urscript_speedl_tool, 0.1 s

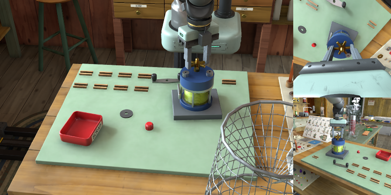R 130 684 1101, 0 100 0, 90 0 43, 52. Base. Camera 855, -2 59 80, 100 3 0

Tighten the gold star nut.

speedl(in_tool([0.000, 0.000, 0.000, 0.00, 0.00, 0.00]), a=5)
rq_move(158)
set_base([0.000, 0.000, 0.00])
